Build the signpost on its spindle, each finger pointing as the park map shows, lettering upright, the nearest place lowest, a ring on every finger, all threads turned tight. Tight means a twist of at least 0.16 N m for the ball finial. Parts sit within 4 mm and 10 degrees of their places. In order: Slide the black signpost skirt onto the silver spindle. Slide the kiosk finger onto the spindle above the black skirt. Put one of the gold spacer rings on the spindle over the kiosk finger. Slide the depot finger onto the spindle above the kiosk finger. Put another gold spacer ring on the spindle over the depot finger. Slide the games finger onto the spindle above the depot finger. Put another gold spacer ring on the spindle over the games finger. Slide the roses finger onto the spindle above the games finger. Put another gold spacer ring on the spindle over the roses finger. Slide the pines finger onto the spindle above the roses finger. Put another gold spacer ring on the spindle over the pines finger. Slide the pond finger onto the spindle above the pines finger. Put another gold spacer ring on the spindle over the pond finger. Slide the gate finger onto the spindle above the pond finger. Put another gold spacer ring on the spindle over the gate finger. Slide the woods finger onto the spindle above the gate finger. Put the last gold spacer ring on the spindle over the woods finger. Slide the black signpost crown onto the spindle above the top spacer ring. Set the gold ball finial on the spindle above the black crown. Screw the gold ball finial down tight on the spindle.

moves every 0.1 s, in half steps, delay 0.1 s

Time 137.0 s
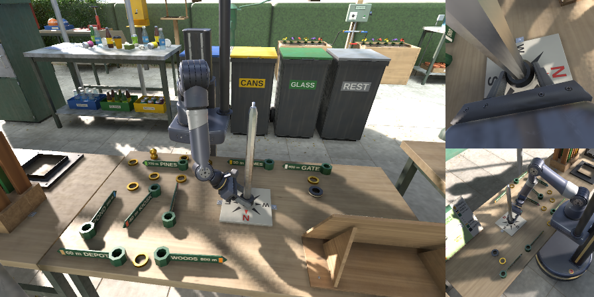C533 R525678429577564500500501400057e475558452

hold
hold
hold
hold
hold
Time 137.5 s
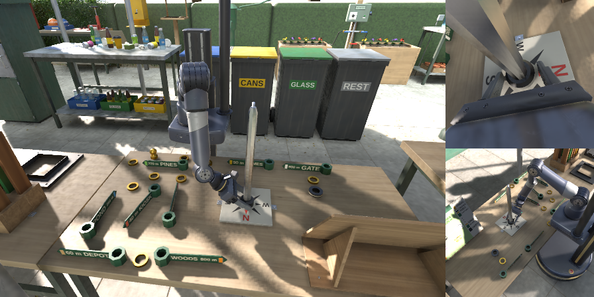C533 R525678429576564500500501400072e475559452

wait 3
R489484502
R474468502
R446450502
R420442502500502500500
R397450503500508500500
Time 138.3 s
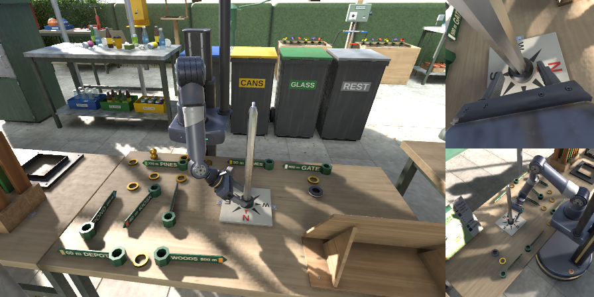C533 R516670429576564500499501400072e466550455

R384466509503512499490
R376476513504516498500
R375482518504520498500
R376488523506522499500
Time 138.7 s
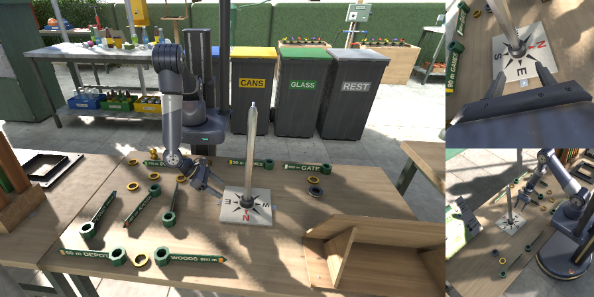C533 R491663431577564493488503401062e446544459

R379492527506526499500
R377496529504528498500
R378500532504530498500
R377502536504532498500
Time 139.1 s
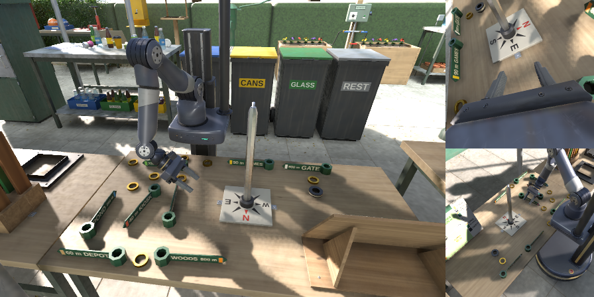C533 R464662436575563480469507405062e426542468

R380502536501534498500
R379504537500536500500
R381506541499536502500
R394510537498532503500
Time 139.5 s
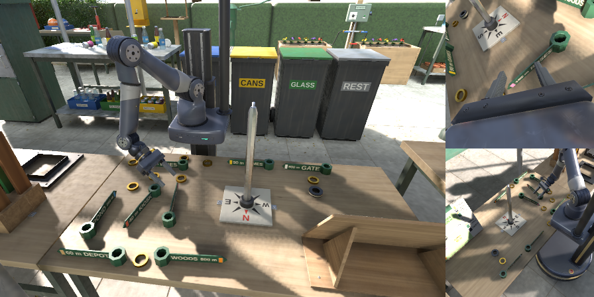C533 R438662444568562461446508417062e407543481

R410512531496526507500
R442514519494514508500
R473514508496504509500
R492508502
